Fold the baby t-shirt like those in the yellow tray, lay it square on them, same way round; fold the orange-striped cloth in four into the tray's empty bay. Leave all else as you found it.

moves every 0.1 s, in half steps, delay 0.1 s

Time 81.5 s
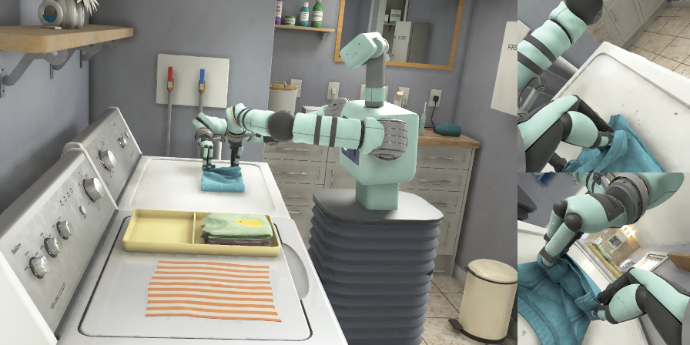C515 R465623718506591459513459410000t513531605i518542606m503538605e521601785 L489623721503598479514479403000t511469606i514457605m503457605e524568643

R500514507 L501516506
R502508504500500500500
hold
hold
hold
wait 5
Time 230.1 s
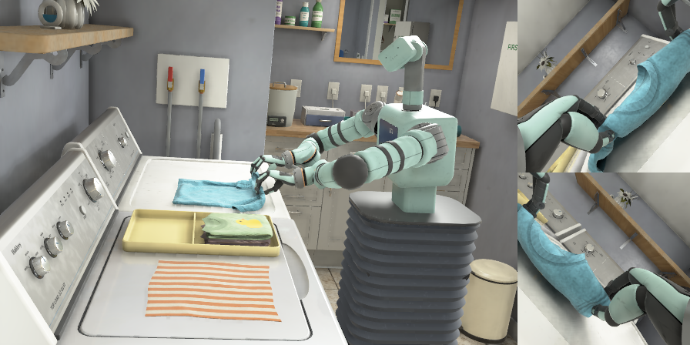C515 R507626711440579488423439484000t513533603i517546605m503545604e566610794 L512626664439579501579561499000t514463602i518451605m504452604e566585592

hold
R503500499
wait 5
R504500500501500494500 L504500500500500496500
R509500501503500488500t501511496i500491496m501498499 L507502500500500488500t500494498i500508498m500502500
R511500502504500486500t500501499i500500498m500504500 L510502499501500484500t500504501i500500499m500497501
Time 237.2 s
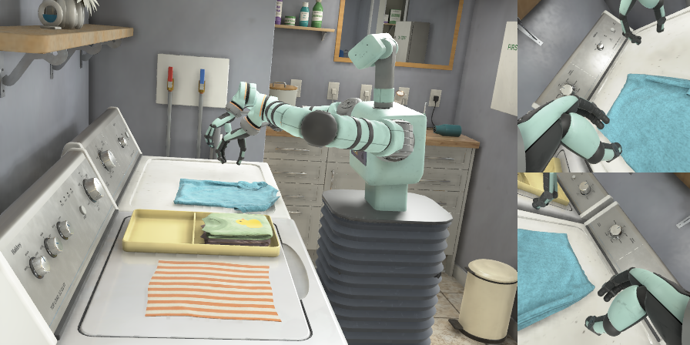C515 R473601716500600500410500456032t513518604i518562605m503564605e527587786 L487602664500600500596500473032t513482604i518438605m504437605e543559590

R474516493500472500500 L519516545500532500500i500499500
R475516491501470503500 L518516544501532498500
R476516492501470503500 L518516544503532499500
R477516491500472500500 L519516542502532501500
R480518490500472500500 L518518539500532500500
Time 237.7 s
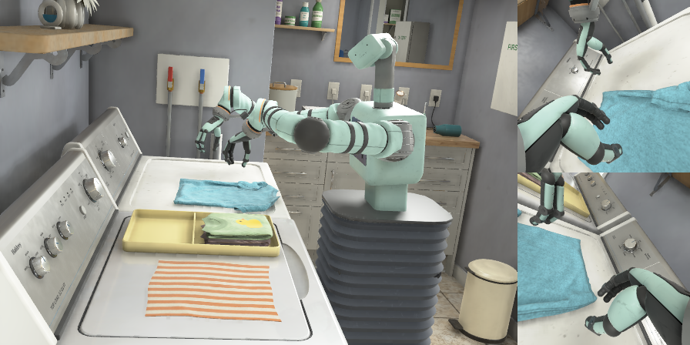C515 R465606714500600500426500433034t513516604i518562605m503563605e526591781 L492606676500600500583500444034t513484604i518438605m504437605e539564594

R480520490499470502500 L516520538500532500500
R481522488499468502500 L516520538500532500500
R481524488502468501500 L516522538500532500500
R481526488502468501500 L516524538502532501500
R481526488500468500500 L517524537502532501500
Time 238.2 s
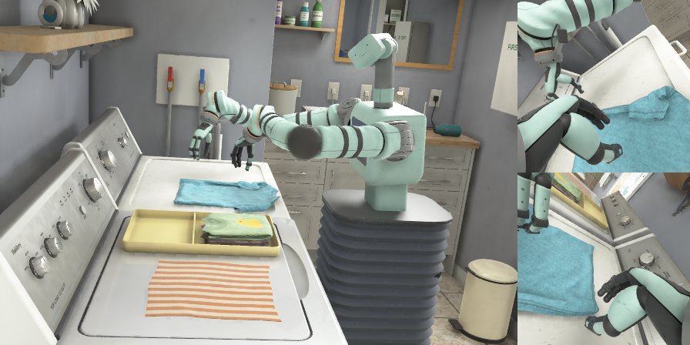C515 R458612711501600500449500414034t513516604i518562605m503563605e523593773 L496611687500600499562500421034t513484604i518438605m504437605e536571600

R484526488499468502500 L516524536501532498500
R486526489501470503500 L513524532500530500500
R487526490502472501500 L514524527500528500500
R492520490500478500500 L511520521500522500500
R495514492500486500500 L508512514500514500500
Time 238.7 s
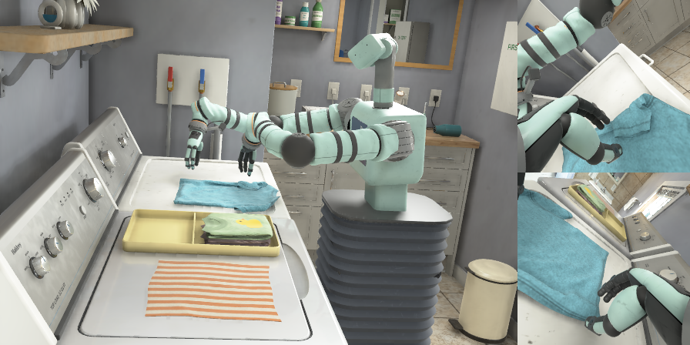C515 R453619708501600500477500403034t513516604i518562605m503563605e520591761 L499618697500600500536500407034t513484604i518438605m504437605e533578606

L505506508500506500500
R503500499501498503500
hold
R503500499500500500500 L503500499
hold
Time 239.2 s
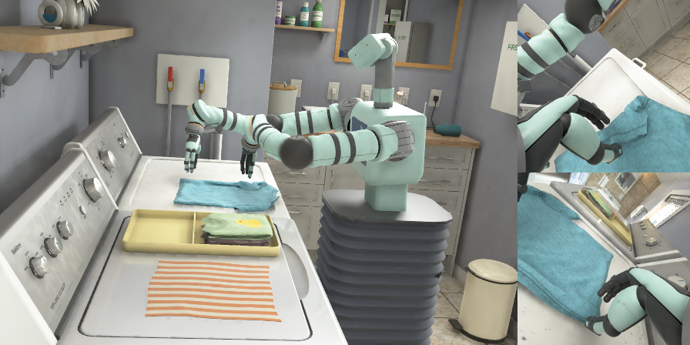C515 R452621707500600500483500401034t513516604i518562605m503563605e519590758 L500620699500600500530500405034t513484604i518438605m504437605e532579608

hold
hold
R508500503 L507500500 B502500500
R515500502 L515500502 B505500500
R518500502 L520500503 B509500500
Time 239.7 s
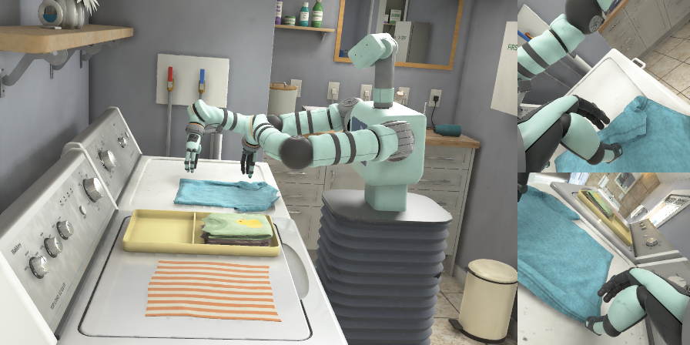C515 R453621707500600500483500401034t513516604i518562605m503563605e519590758 L501620699500600500530500405034t513484604i518438605m504437605e532579608

R521502504 L520502503 B511500500
R524502503 L522502502 B512500501
R527500502 L525500501 B512500501
R524498503 L525498501 B511500500
R520500503 L520500503 B508500500
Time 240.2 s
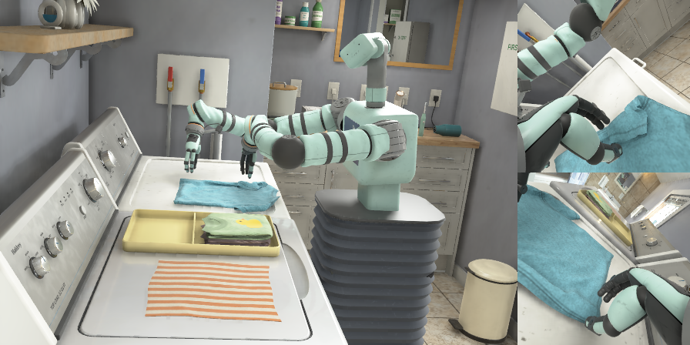C515 R452621707500600500483500401034t513516604i518562605m503563605e516595764 L500620699500600500530500405034t513484604i518438605m504437605e527579606

R513500501 L511500502 B505500500
L507500500
hold
hold
hold
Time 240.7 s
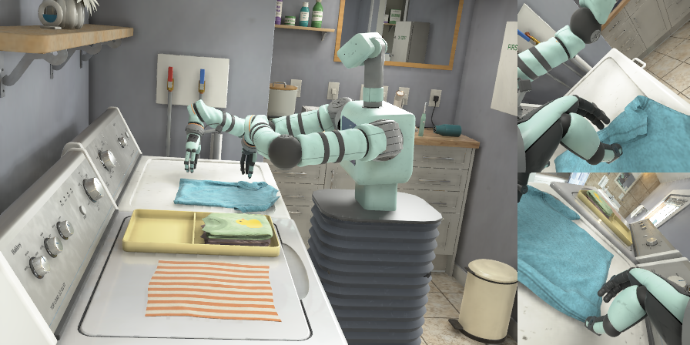C515 R453621707500600500483500401034t513516604i518562605m503563605e514596766 L500620699500600500530500405034t513484604i518438605m504437605e525579606

L502500501
hold
hold
R504504500499498502500 L503504502502500501500
R507510500497496501500 L506512506503502502500
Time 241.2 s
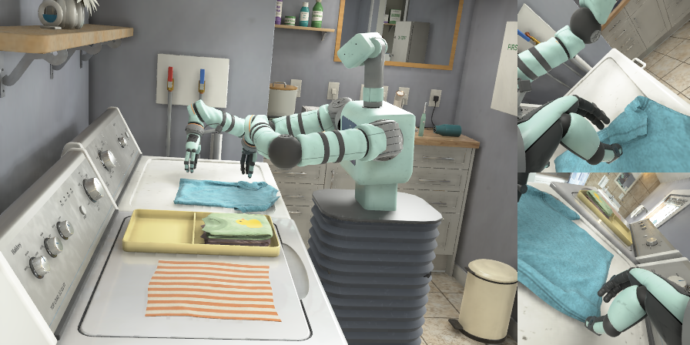C515 R453621707500600500484500401034t513516604i518562605m503563605e514596766 L500620699500600500530500405034t513484604i518438605m504437605e525579606

R509516501494496501500 L507518507504504500500
R509520501492494502500 L509522508506504501500
R509526501492492502500 L506526509508504503500
R509528501493494500500 L506530506508504503500
R506528501496496500500 L505528503508502503500
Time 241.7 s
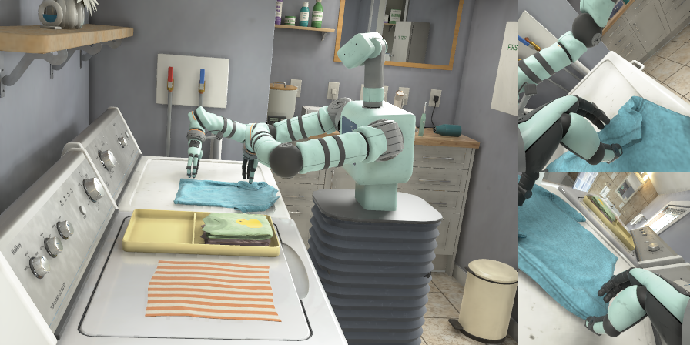C515 R454627707499600494489494401034t513516604i518562605m503563605e516601767 L502626701499600506527506404034t513484604i518438605m504437605e526585606

R504526500497496501500 L505524503506500501500
R503522499497498501500 L503520502503500502500
R503514499497498501500 L502514501503500502500
R502506501 L502508501
R502502501
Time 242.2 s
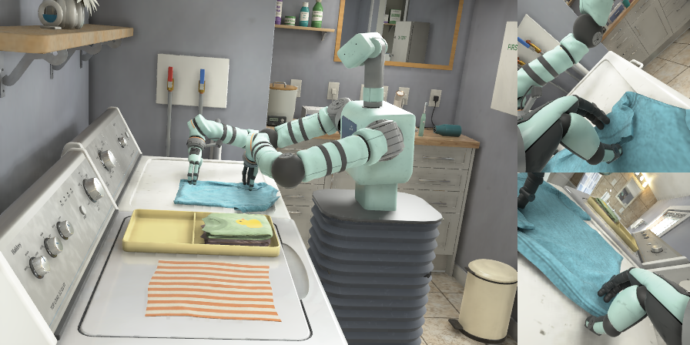C515 R455633707499600491492491401034t513516604i518562605m503563605e518604767 L502631702497599510526511404034t513484604i518438605m504437605e527591605

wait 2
R501502498t500501500i500499500 L501500498t500499500i500501500
R502502497502500501500t500505500i500496500m500499500 L502500497t500493499i500505499m500502500
R503502495503500499500t500510499i499493499m500497500 L503500495t501487498i499509498m500504499
R501502494t500510498i499493498m500496499 L501500494498500499500t501484497i499511498m500505499
R501500494t501513497i500491498m500494499 Lt501488497i500508498m500505499
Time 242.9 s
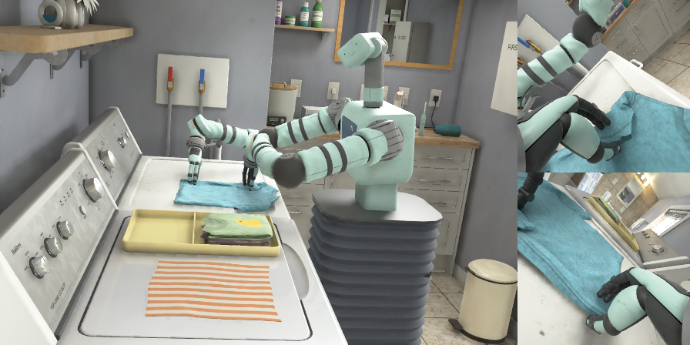C515 R455633707499600492492492401028t513520604i518559605m503562605e517604766 L502632701497599510526511404024t513478603i518443604m504439605e528591604

R503500495502500501500t501512497i500492498m500494499 L502500497t501492498i500506499m500505500
R502500497 Lt500495499i500505499m500505500
R502500497t500506498i500496499m500496499 L503500495t500496500
R503500495503500499500t500504499i500496500m500496500 Lt500496499i500504499m500504499
R503500495 L502500497t500496499i500504499m500504499
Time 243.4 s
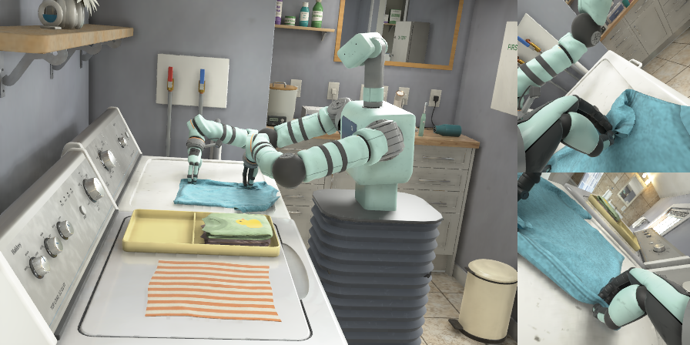C515 R455633706499600493492493401004t514535601i517549603m503554604e517604765 L502631700498600509526510404002t514465601i517453603m504446604e528591603

R502500497t500504499i500495499m500497500 L503500495t500496499
R502500497502500501500t500506498i500495498m500497499 L503500495497500501500i500503500m500503500
R503498495i500494498 L502500497t500496499i500504499
R503498495t500507498 L502500497t501496499i500505499m500502500
R500500496503500499500m500498500 L502502497t501495499i500505499m500502500
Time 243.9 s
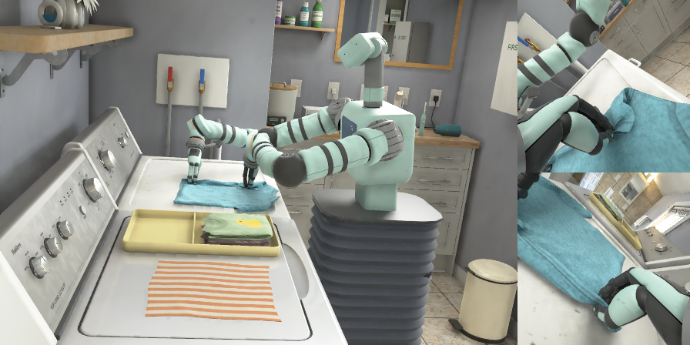C515 R455633705499600495492495400001t514535601i518548604m503550603e517603764 L502631699497600508526509404000t513463601i518455603m504451603e528590603

R500500496m500497500 L502502497i499506498m500502500
Rt500507498i499493498 L502500497t501494498m500502500
Lt501493498i499507498m500502500
Rt500508497i499492497m500497499
Rt501509497 Lt501493497m500502499
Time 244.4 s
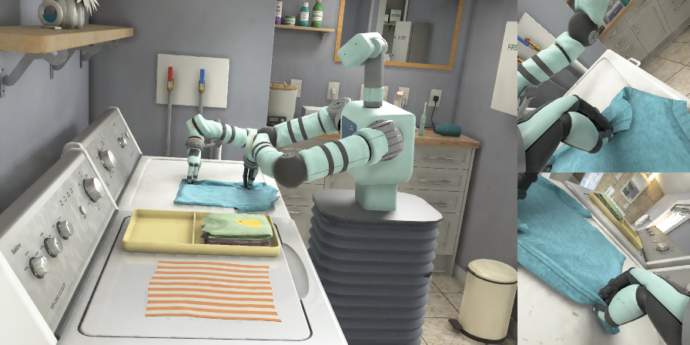C515 R455633704500600497492497400001t514535602i517548604m503549604e516603763 L502631698497600508526509404000t513462602i517455604m504454603e528590602

Ri500491497 Lt502492497i500508497
Rm501497499 Lm500502500
hold
Rm500496499 Li499509497
Rt500510496 Lm500502499
Lt502491496
Li500509496m500502499
hold
R503498499502500501500 L503496499502500501500
R504492498504500500500 L502490497
R502488497507500500500 L503486492504500500500
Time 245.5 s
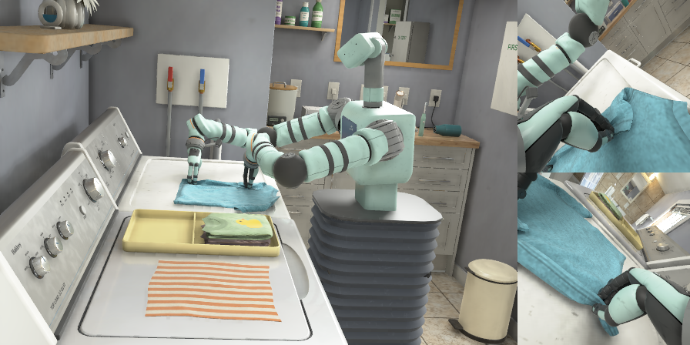C515 R455632704499600498492497400000t514535603i518548605m503548605e516603763 L502631698497600509526509404000t512462602i517456605m504456603e529590602

R501484494508500498500 L504482490508500503500
R503482492508500498500 L504478490508500503500
R503484495509500501500 L504480490506500501500t500502503i500503501m500501502
R502488497507500500500 L503484492506500501500i500502501
R502490497504500500500 L502488497504500500500t501501501
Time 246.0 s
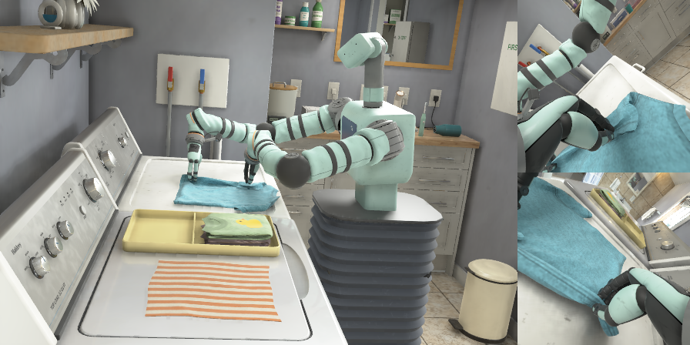C515 R455628703500600505492505400000t514535603i518548605m503548605e514598762 L503626696496599515526516405000t512464604i518456606m504456605e530589598

Ri499491497 Lt501493498i500507498m500503499
Lt501496498i500505498m500502499
Lt501496499
Rt500511496i499490496m501496498
hold
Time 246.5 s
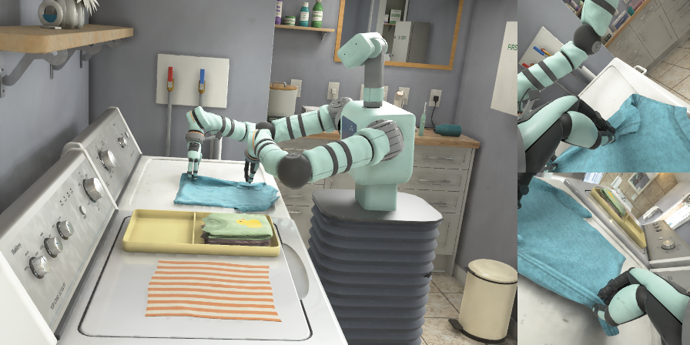C515 R455627702500600507492507401000t514535603i518547605m503548604e514597761 L503624696496599516526517405000t512465605i518459605m504458605e531589597

Li500501500
Lt501495499
Lt501496499i500501500
hold
Li500501499m500501500
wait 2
Lt501497499
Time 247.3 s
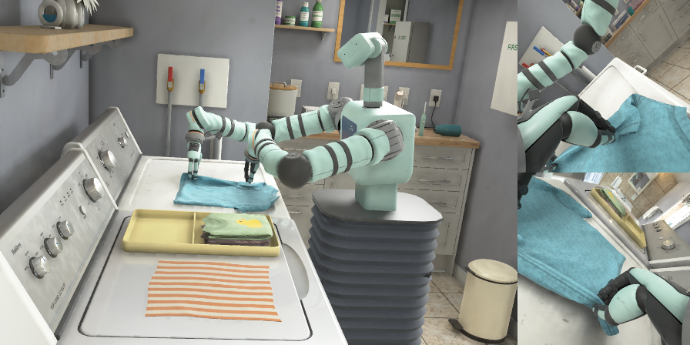C515 R455627702500600507492507401000t514535603i518547605m504548604e514597761 L503624696496599516526517405000t512465605i518458605m504458605e531589597

Lt500497499
hold
hold
Lt501497499
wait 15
Li500499500
hold
hold
hold
hold
hold
L503498502500494500500
L504496505498488499500t500498499i500498500
L504498505497486498500t500504499i501491502m500495500
L506498506497486498500t500502499i501495501m500498500
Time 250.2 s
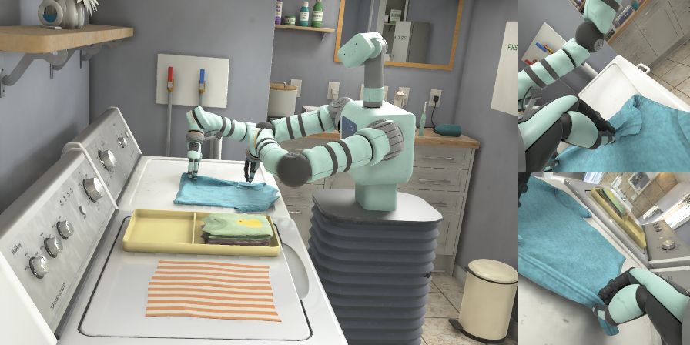C515 R455627702500600507492507401000t514535603i518547605m504548604e514597761 L503624696495599515532516406000t511466605i518459605m504458605e531588597

L506498506497486498500t500507500i501491500m500493500
L503498507497486498500t500502500i500495500m500498500
L503496507497486501500t501506500i500490500m500493500
L504496505497486501500t501502500i499497499m500497500
L504496505498486499500t501507500i500493499m500493500
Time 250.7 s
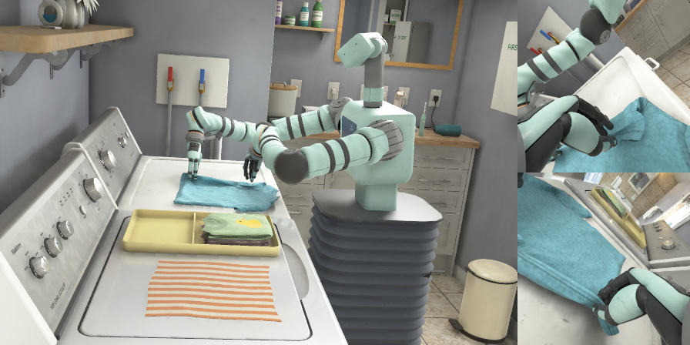C515 R455627702500600507492507401000t514535603i518547605m504548604e514597761 L503623698495599511544513411010t512472604i519448606m504450605e529587599

L504498505498486499500t500503500i500498499m500497500
L504498505497486498500t500506500i500494500m500493500
L504496505497486498500t500502500i499498500m500497500
L504496505496486500500t500507500i499493500m500492500
L504498505497486501500t500503500i500498500m500498500
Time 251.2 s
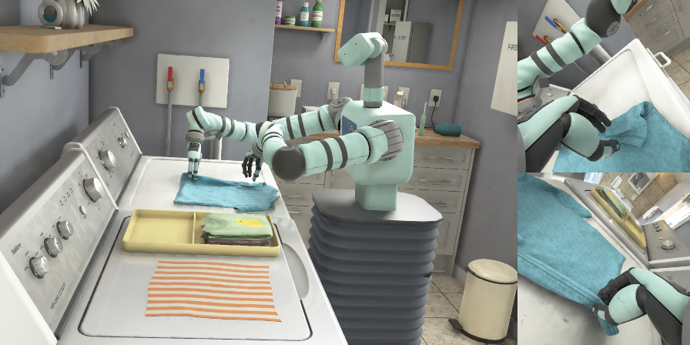C515 R455627702500600507492507401000t514535603i518547605m504548604e514597761 L504622699495600508556509418022t512478604i518443605m504443605e527585602

L503498507498486499500t500507500i500493500m500493500
L504498505497488498500t500510500i500490500m500491500
L503498502498492499500m500491500
hold
hold
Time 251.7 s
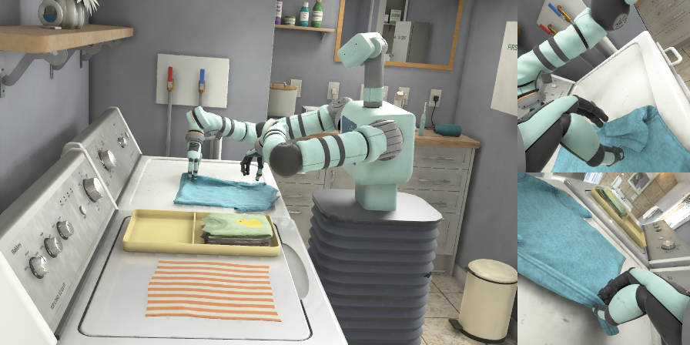C515 R455627702500600507492507401000t514535603i518547605m504548604e514597761 L504622700495600506565507424045t512489604i518431605m504431605e525584605

hold
L503500502500496500500
L506500506498488499500
L509502508498480499500
L513502510499474497500
L513502510498470496500
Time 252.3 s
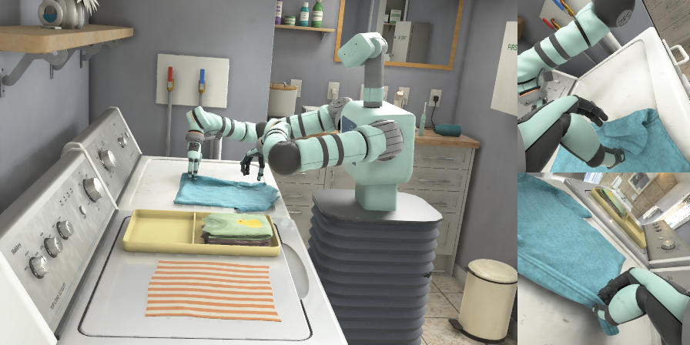C515 R455627702500600507492507401000t514535603i518547605m504548604e514597761 L505622701496600505571506430048t512491604i518430605m504430605e524583608

L511504509497468498500
L511506509497468498500
L511506509498468496500
L509508508498466496500
L508510505499466497500
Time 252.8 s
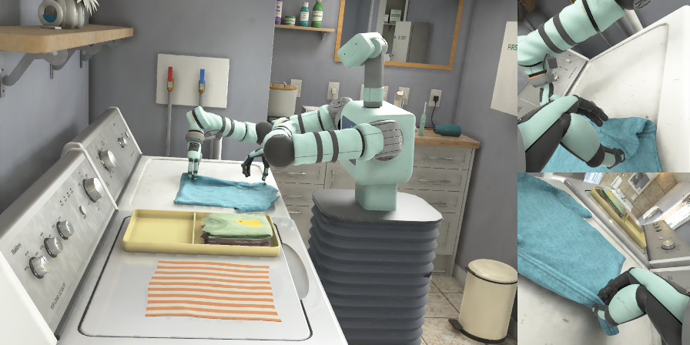C515 R455627702500600507492507401000t514535603i518547605m504548604e514597761 L508623703498600501589502454048t512491604i518430605m504430605e521580617

L507512504499470497500
L505514503498474499500
L505520503498478499500
L505526503500482500500
L503524502500486500500
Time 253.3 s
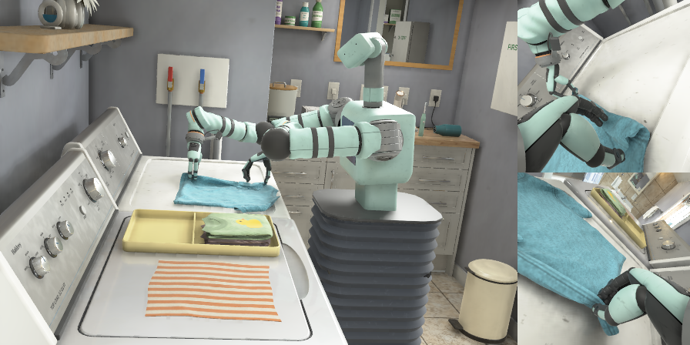C515 R455627702500600507492507401000t514535603i518547605m504548604e514597761 L509627705500600500598500480048t512491604i518430605m504430605e519578626

L504518500500490500500
L503510499
hold
hold
hold
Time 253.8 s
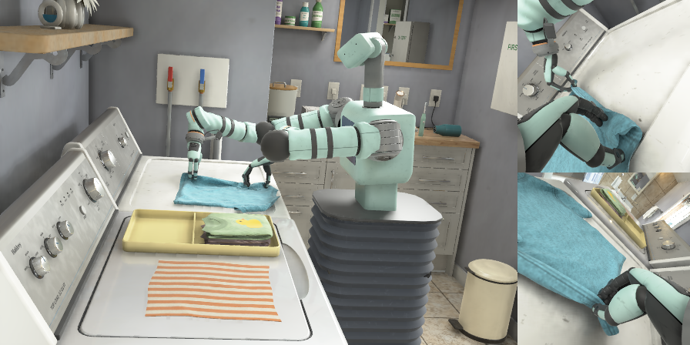C515 R455627702500600507492507401000t514535603i518547605m504548604e514597761 L509631705500600500599500488048t512491604i518430605m504430605e519580629

L502500501t501496500i500502500m500501500
Lt501490500i500506500m500503500
Lt501484498i500510499m500505499
Lt501483497i500511499m500507499
Lt501486497i500510499m500507499
Lt501491498i500508499m500507499
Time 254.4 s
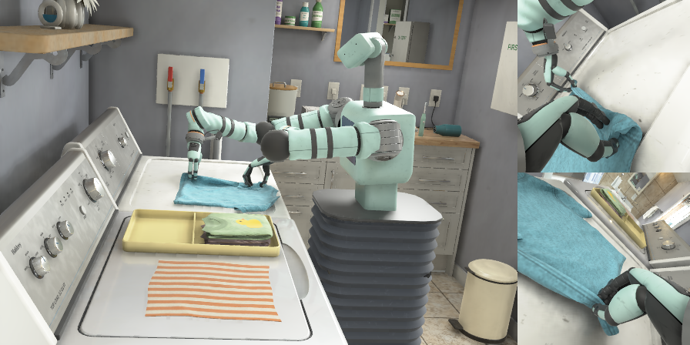C515 R455627702500600507492507401000t514535603i518547605m504548604e514597761 L509631705500600500599500488022t513474602i518441604m504436604e519580629

L500500500499500502500t500493499i500506499m500506500
Lt500495499i500505499m500506500
Lt500495499i500504499m500505500
Lt500496499i500505499m500505499
L501500498502500501500t500496499
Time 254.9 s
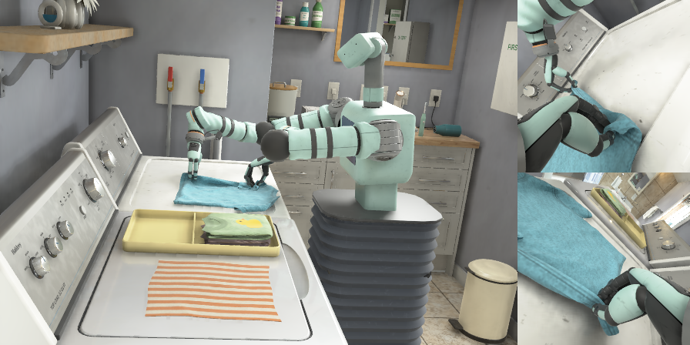C515 R455627702500600507492507401000t514535603i518547605m504548604e514597761 L509631705499600500599501488004t514464601i518450603m504446604e519580629

Lt500496499i500504499m500503499
Lm500503500
L502500501t500495499i500505499
Lm500502500
Lt500494498m500503499
Li499506498
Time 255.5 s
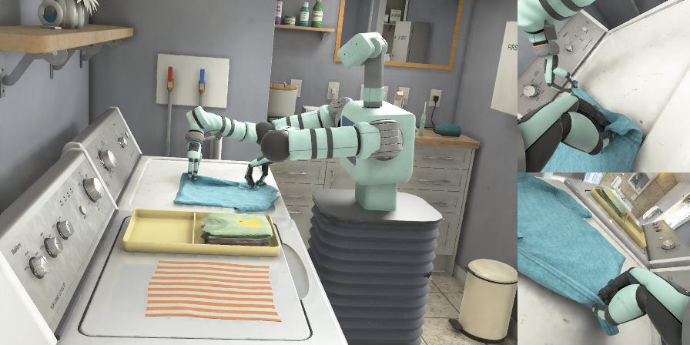C515 R455627702500600507492507401000t514535603i518547605m504548604e514597761 L509631705499600500599501488001t514463601i518451604m504450604e519580629

L500502500499500502500t500493498i499507498
hold
Lm500503500
Lt500492497i500508498
Li500508497
Li500509497m500504499
Lt500491497
hold
Lt500490496
Li499510497m500504499
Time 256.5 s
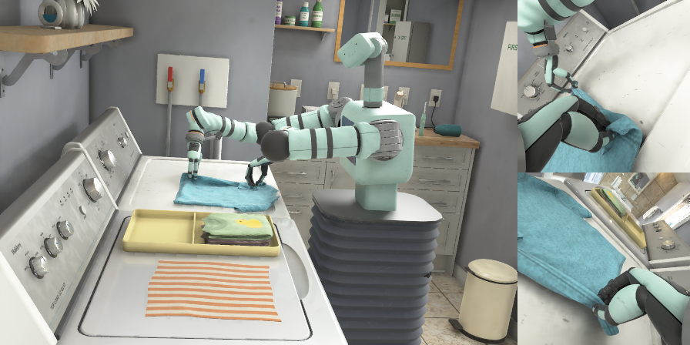C515 R455627702500600507492507401000t514535603i518547605m504548604e514597761 L508631705498600500599502488000t514464603i518451605m503452605e519580629

hold
Lt500490496i499510496
Lt500489495i499510496m501504498
hold
L503498499
L502494497
L502488497501502498500
L501480494501506498500
L502476489499508497500
L504480486498510499500
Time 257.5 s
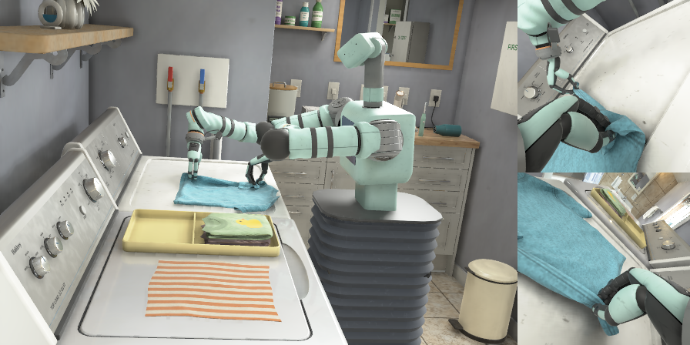C515 R455627702500600507492507401000t514535603i518547605m504548604e514597761 L508629704499600500599501486000t514464603i518452605m504453604e519578627

L504484482500510500500
L503488483500508500500
L503494488500504500500
L504498493500502500500
hold
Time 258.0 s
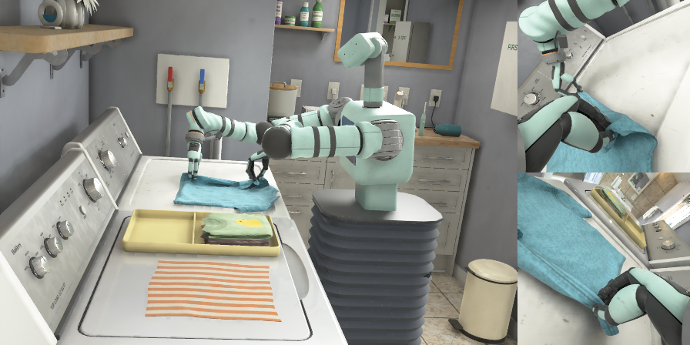C515 R455627702500600507492507401000t514535603i518547605m504548604e514597761 L509624700500600500598500478000t514464603i518452605m504453604e520576622

hold
R502496497503500499500 L502498497500502500500
R503494495504500500500 L503496492500504500500
R504492493507500500500 L502494485500506500500
R504490490510500499500 L504494482500506500500
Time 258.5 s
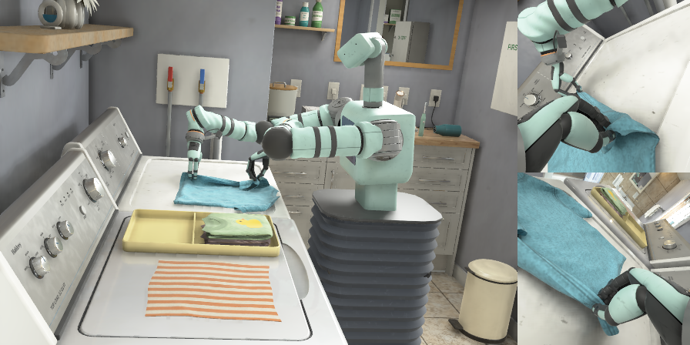C515 R455627702500600509492509401000t514535603i518547605m504548604e513596760 L509624699500600500597500476000t514464603i518452605m504453604e520576620

R503490488512500500500 L505494480500508500500
R504492486513500498500 L504494479500510500500
R504496486513500498500 L503498476500508500500
R504496486513500498500 L503500476500508500500
R503500483513500498500 L504502479500508500500
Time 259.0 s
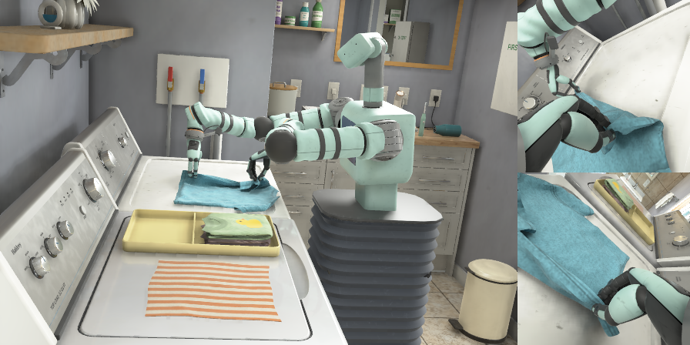C515 R455625699501598521492521402000t514535603i518547605m504548604e511592755 L509622693500600500595500469000t515464603i518452605m504453604e522577612

R504504482514500500500 L504504479500506500500
R504504482514500500500 L503506476500506500500
R504504482514500500500 L503506476500506500500
R503506483514500500500 L504508479500506500500
R502508485514500500500 L503510480500504500500
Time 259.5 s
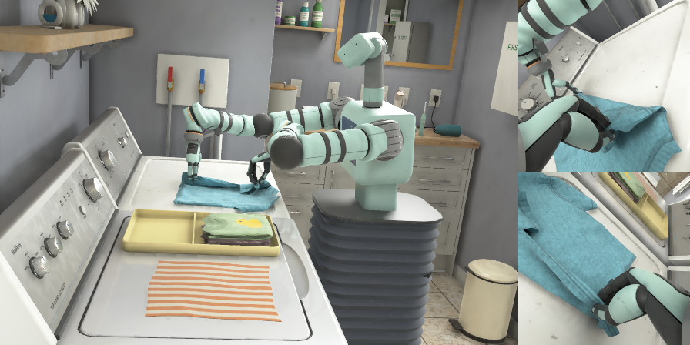C515 R456626694503594534492534406000t514535603i518547605m504547604e510588747 L510624687500600500593500463000t515464603i518452605m504453604e525579604

R502510485514500500500 L504512482500504500500
R504510486514500500500 L503512483500504500500
R505512489514500500500 L502514485500504500500
R504512490513500498500 L504516486
R503510492510500499500 L504514490500502500500
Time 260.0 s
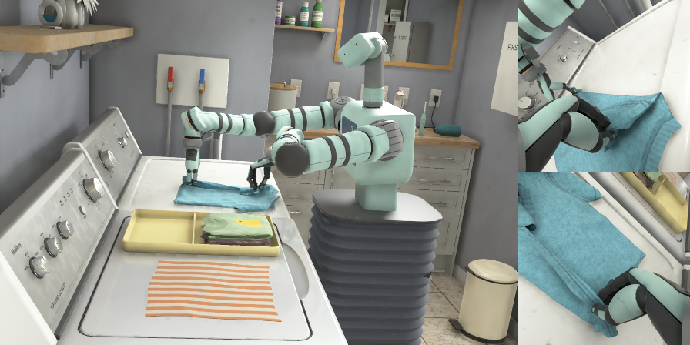C515 R456628691504589546493547412000t514535603i518547605m504547604e511584736 L510627682500600500591500459000t515464603i518452605m504453604e529581598

R503506495506500501500 L501510494
R503504499 L502504497
hold
R502500501500500500500
hold
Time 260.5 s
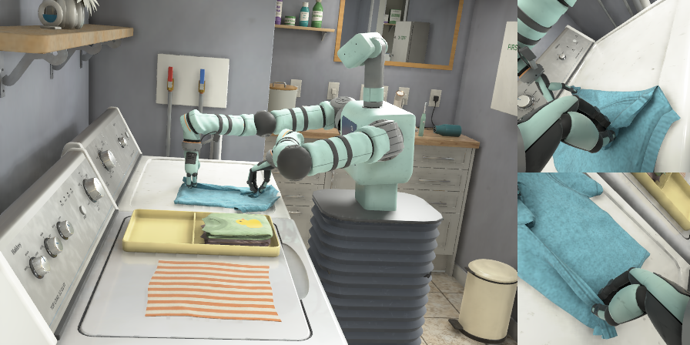C515 R456630690504587550493550414000t514534603i518547605m504547604e511583732 L510629680500600500591500458000t515464603i518452605m504453604e530583596

hold
R503500499496500500500 L504502498
R503500499493500500500 L503504495500498500500
R503502499492500502500 L504504493
R501502498490500501500 L506504494500496500500
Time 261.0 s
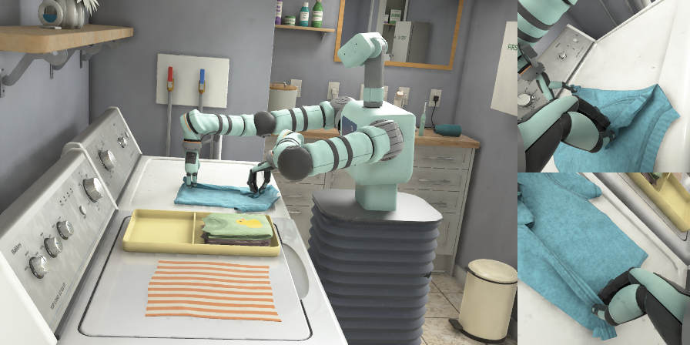C515 R456630689504588547493547412000t514534603i518547605m504547604e511583733 L511629679500600501591500459000t515464603i518452605m504453604e530583595

R502500497490500501500 L506504494
R504500498492500502500 L504504493499498502500
R502500501496500500500
R502500501
hold
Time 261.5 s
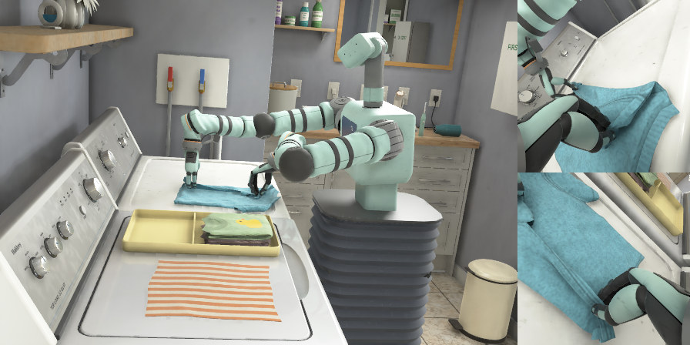C515 R456630689504591541493541409000t514535603i518547605m504547604e511586736 L511630678500600500592500461000t515464603i518452605m504453604e531584594

hold
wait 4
R502500501492500502500 L502500501500498500500t500489496
R502500501485500502500t500507497i499494497m500498499 Lt499493497i499507497m500502499
R502500501483500501500t499495501i500503500m500505501 L502500501500498500500t498506501i500497500m500494501
R503498499483500501500t499493501i500504500m500504501 Lt498508502i500498500m500496501
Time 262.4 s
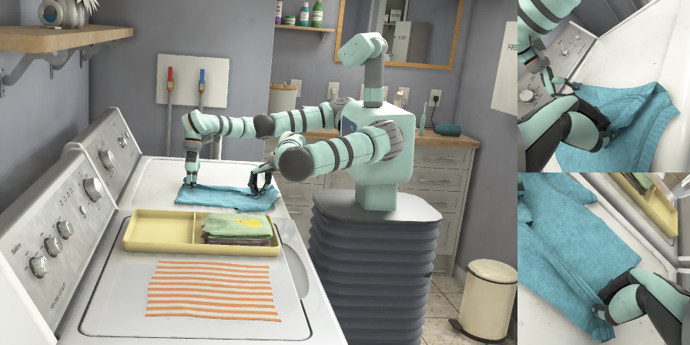C515 R456630688503593536492536407000t514535603i518547605m504547604e511587739 L511630678500600500592500462000t515464603i518452605m504453604e531584594

R504500498483500501500t499486502i500510501m500509501 L500500500500498500500t499514502i500491501m500491501
R502500497483500501500t499494501i500504501m500503501 Lt499507501i500496500m500498500
R501500498483500501500t500492500i500507500m500506500 L500502500500498500500t500508500i500493500m500494500
R502500497483500501500t500493500i500507500m500507500 L500502500500496500500t500502500i500499500m500499500
R500500496483500501500 Lt500506500i500494500m500494500
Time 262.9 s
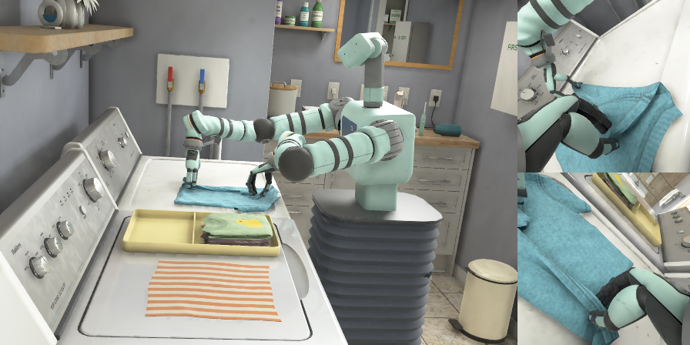C515 R456630687502598520492520402019t513524605i518555605m504555606e511592745 L511630678500600500593500463018t513476605i518445605m504445605e531584594

R499500494485500502500t500496500 L502500501500498500500t500502500i500498500m500498500
R500500493485500502500 L502500501500498500500t500507500i500493500m500493500
R498500492483500501500 L500500500500498500500t500508500i500492500m500492500
R497502489483500501500 L500500500500498500500
R497502486483500501500 L499500502500498500500i500497500
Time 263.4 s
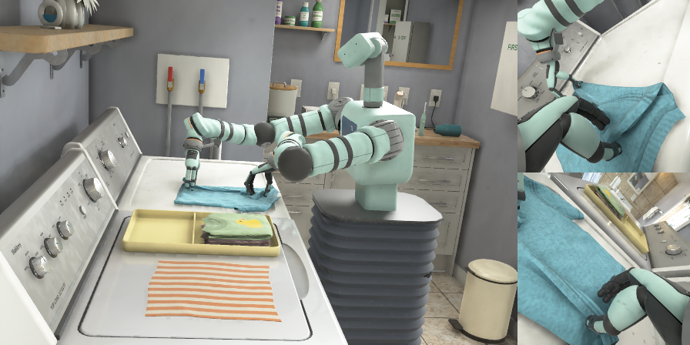C515 R455630685500600504492504400032t513517604i518562605m504562605e512596748 L510630678500600500594500466034t512484605i518437605m504437605e531584595

R495500485482500503500 L499500502500496500500
R496500488485500502500
R498500492490500501500
hold
hold
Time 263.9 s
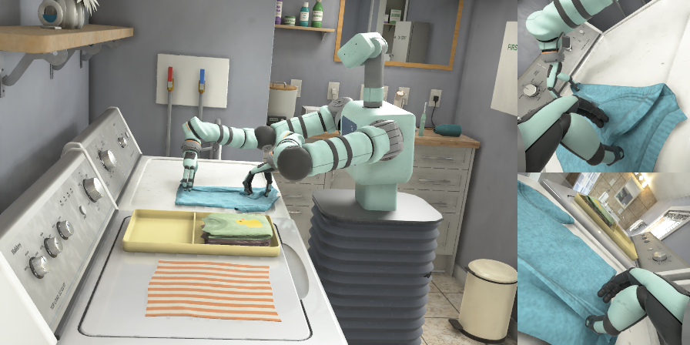C515 R454630681499599490492490401032t513517604i518562605m504562605e514599747 L510630678500600500595500468041t512488605i518434605m504433605e530583596

hold
R502484504502500501500t500495500i500505500m500505500 L503484499t500498500i500501500m500501500
R503468507504500500500 L501468498500504500500t501493499i500504499m500502499
R506456509506502499500 L497458493500508500500t500497500i500502500m500502500
R511452512506502499500 L491454488500510500500t500497500i500502500
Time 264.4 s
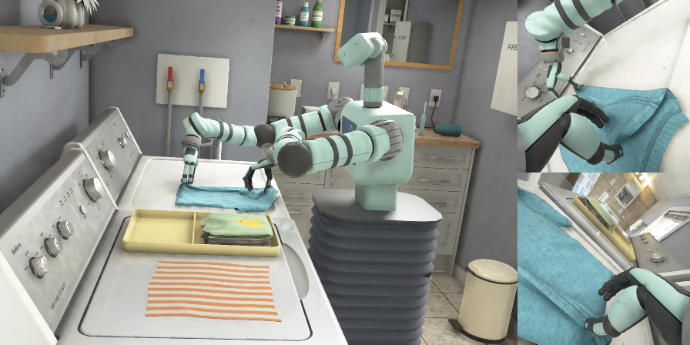C515 R454626682499600492492491401040t513513604i518566605m504566606e513597748 L510625678500600501594500466036t513484604i518436605m504434605e530581595

R523456519504504500500 L478458475499518502500t500492499i500505500m500503500
R536464525504508500500 L462466462499526502500t500499500i500501500m500501500
R549472531506510499500 L449472450500528500500t500503500m500502500
R557476533504510498500 L441476440500528500500e542498451
R558482531504508498500 L436482437500528500500e536502461
